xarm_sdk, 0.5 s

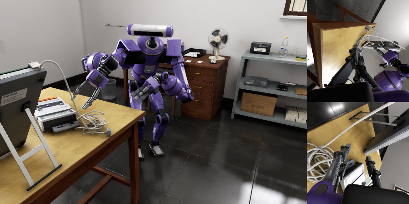R 778 -536 950, 38 -67 -64, -11 -72 69, 56. L 587 -220 857, 46 -80 -37, 72 10 68, 0. Camera 1815 -474 1376, -88 26 -40, 28 96 1
right.set_servo_cartesian([778.5, -535.5, 950.1, 133.0, -20.2, 11.8])
right.set_gripper_position(371)
left.set_servo_cartesian([587.1, -219.7, 857.1, 118.7, 38.7, 48.7])
left.set_gripper_position(0)

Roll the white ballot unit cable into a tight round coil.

right.set_servo_cartesian([763.6, -522.2, 954.8, 148.8, -29.3, -6.8])
left.set_servo_cartesian([587.3, -219.8, 856.9, 118.7, 38.7, 48.7])
